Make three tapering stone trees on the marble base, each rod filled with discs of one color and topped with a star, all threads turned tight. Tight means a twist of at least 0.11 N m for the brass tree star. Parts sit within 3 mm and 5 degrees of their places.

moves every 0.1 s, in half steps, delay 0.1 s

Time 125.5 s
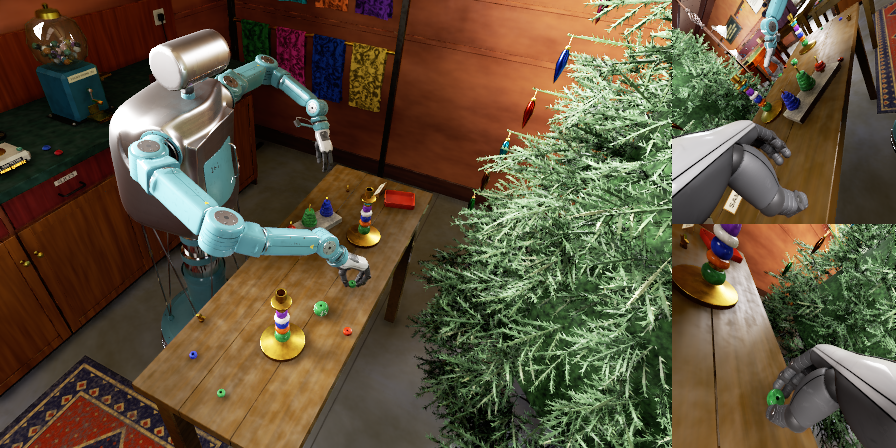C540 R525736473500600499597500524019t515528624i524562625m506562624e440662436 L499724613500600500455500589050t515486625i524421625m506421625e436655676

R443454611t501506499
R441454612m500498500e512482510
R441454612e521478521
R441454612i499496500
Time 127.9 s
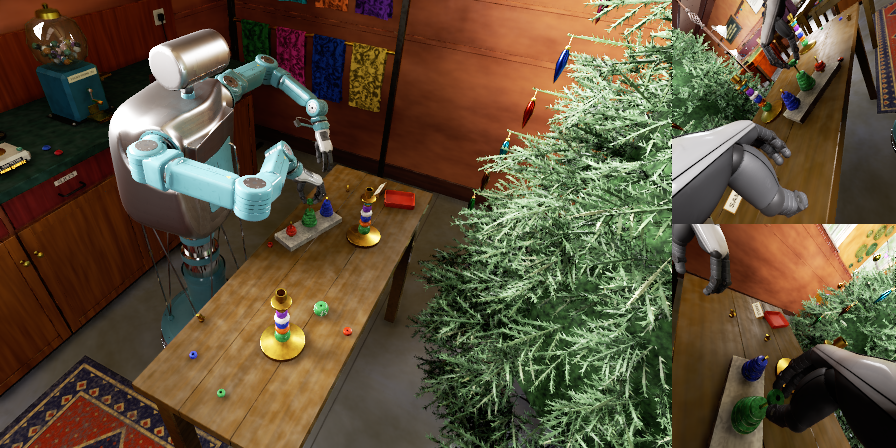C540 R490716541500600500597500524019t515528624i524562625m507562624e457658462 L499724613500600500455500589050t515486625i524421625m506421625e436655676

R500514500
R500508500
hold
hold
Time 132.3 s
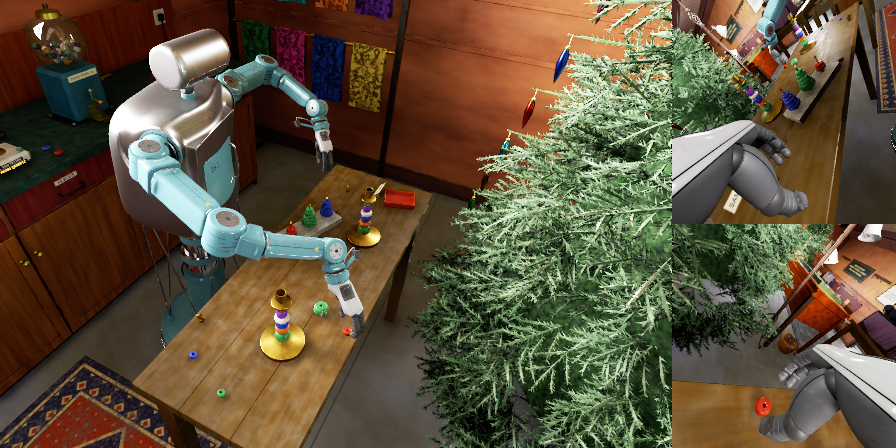C540 R523739431500600500548500412054t515512624i524581625m507581625e442667440 L499725613500600500455500589050t515486625i524421625m506421625e436655676

hold
R501502502
hold
hold
R500508500t500504500i500497500m500497500
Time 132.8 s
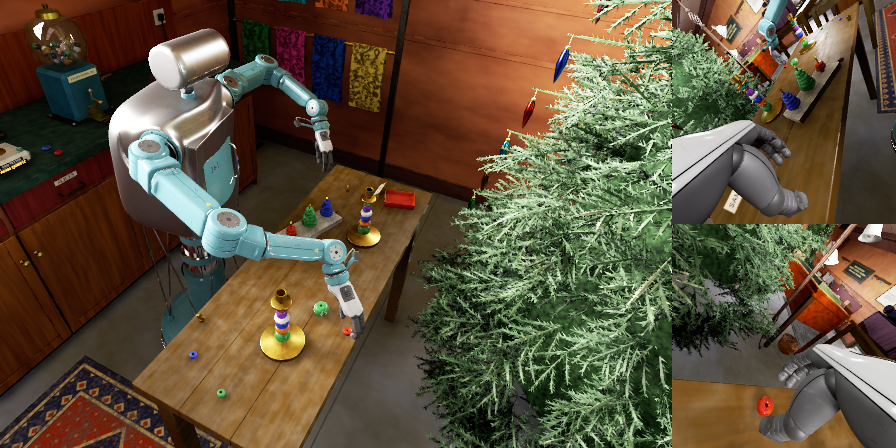C540 R523739431500600500548500412054t515512624i524581625m507581625e442668440 L499725613500600500455500589050t515486625i524421625m506421625e436655676

R498516501t500510500i500491500m500492500
R499526503t500513500i500488500m500488500
R499534503t500512500i500488500m500488500
R499532503t500510500i500489500m500488500
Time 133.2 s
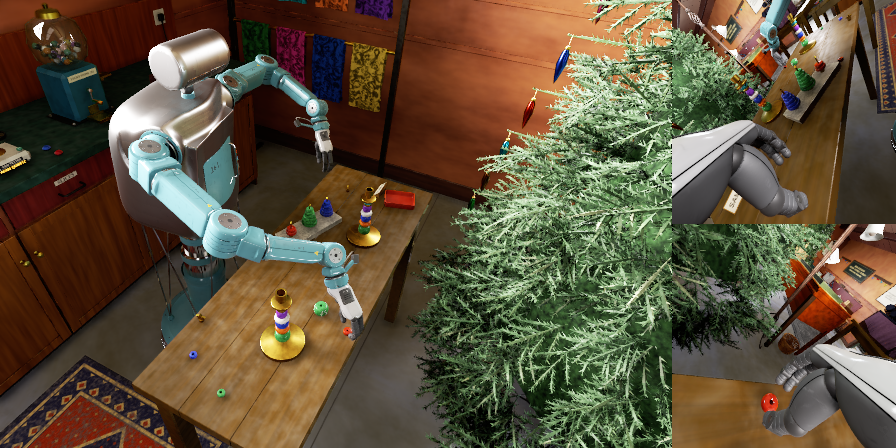C540 R523744431500600500548500412031t515524625i524570625m507570625e443671442 L499725614500600500455500589050t515486625i524421625m506421625e436655676

R500522500t500501500i499498500m500499500
Rt501506498i499496499m500497499
Rt501503500i500497500m500497500
Rt501502500i500498500m500498500
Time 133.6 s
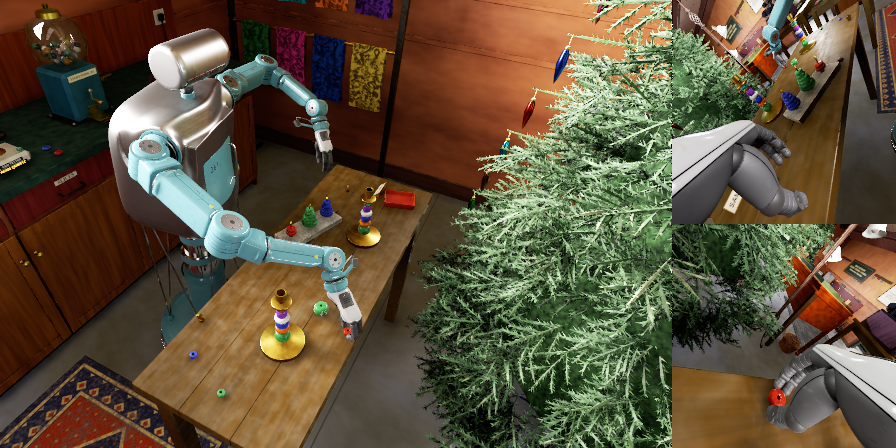C540 R523747431500600500548500412021t515529624i524564625m507565625e443672443 L499725614500600500455500589050t515486625i524421625m506421625e436655676

Rt501505499i500497499m500498499
hold
Rt501506498i499497499m500497499
Rt501506499
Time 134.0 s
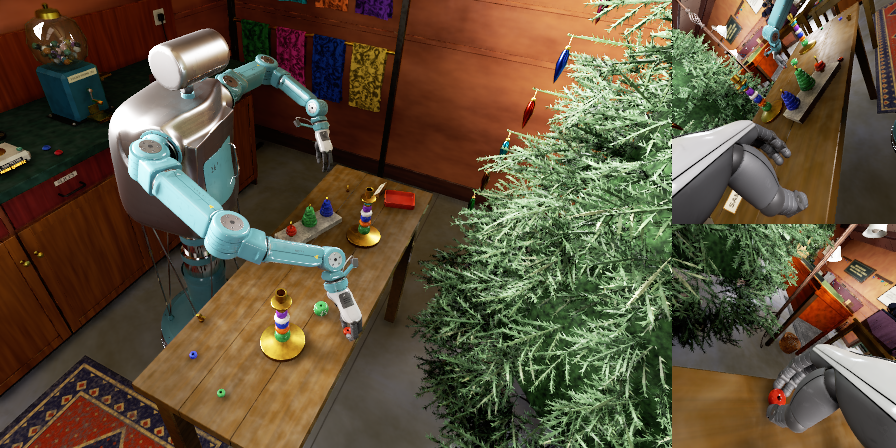C540 R523747431500600500548500412019t515529624i524563625m507564625e443672443 L499725614500600500455500589050t515486625i524421625m506421625e436655676

hold
R499502498i500497500
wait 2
R499502498
R499492498
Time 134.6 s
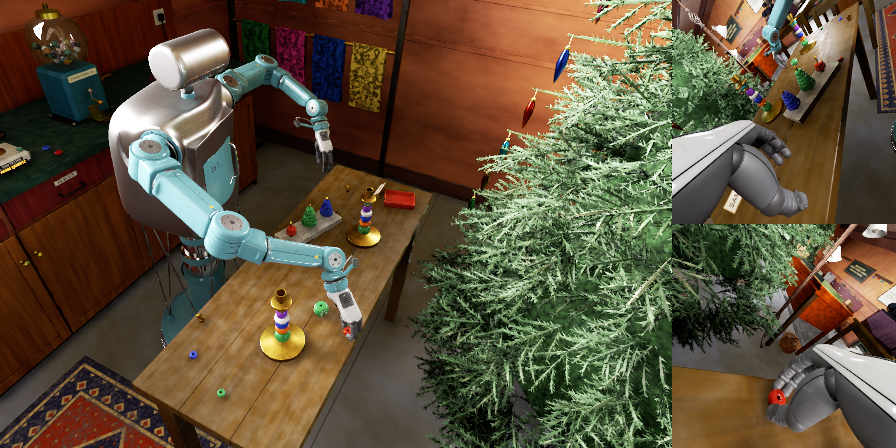C540 R523747431500600500548500412019t515529624i524563625m507564625e443672443 L499725614500600500455500589050t515486625i524421625m506421625e436655676

R498478501
R494454514500498500500
R485442532500496500500e485462470
R467448563500490500500e481464467
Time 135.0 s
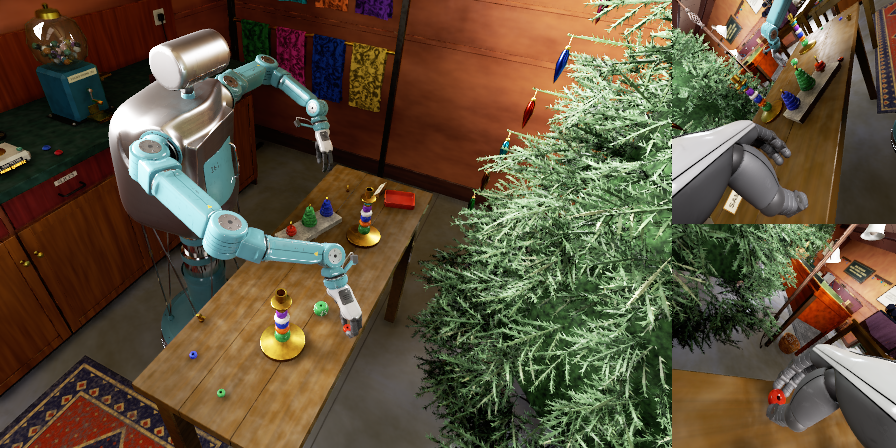C540 R521739435500600500549500413019t515529624i524563626m507564625e441667439 L499725613500600500455500589050t515486625i524421625m506421625e436655676

R452466593501486502500e480476472
R444472608501482502500e487486482
R443476611501482502500e494490492
R443474611500482500500e503492501
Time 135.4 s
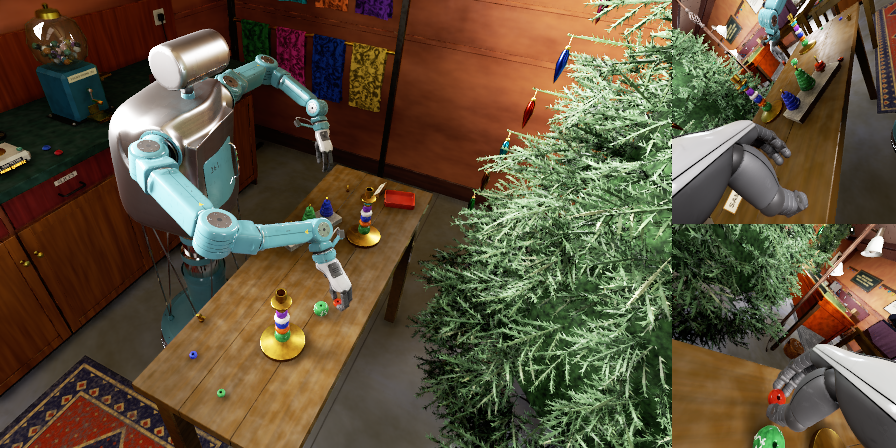C540 R510732455500600500559499420019t515530624i524563626m507564625e438663434 L499724613500600500455500589050t515486625i524421625m506421625e436655676

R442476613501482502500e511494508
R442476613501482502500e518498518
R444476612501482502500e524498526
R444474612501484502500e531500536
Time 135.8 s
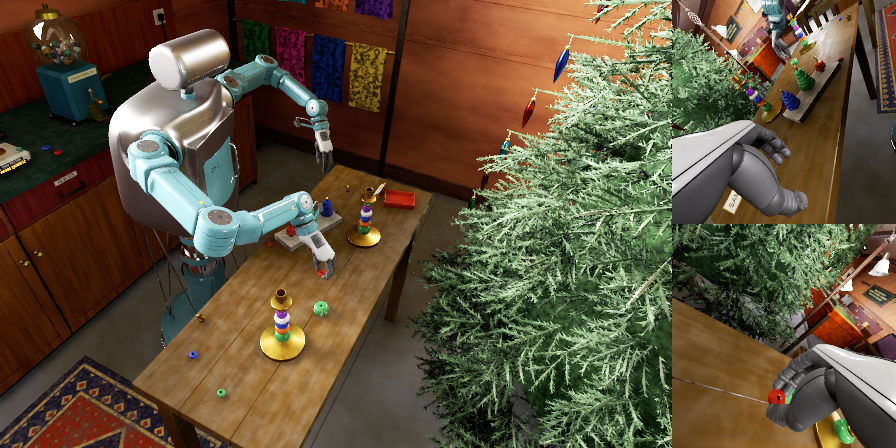C540 R500727476501600500568499427019t515530624i524563626m507564625e441662437 L499724613500600500455500589050t515486625i524421625m506421625e436655676

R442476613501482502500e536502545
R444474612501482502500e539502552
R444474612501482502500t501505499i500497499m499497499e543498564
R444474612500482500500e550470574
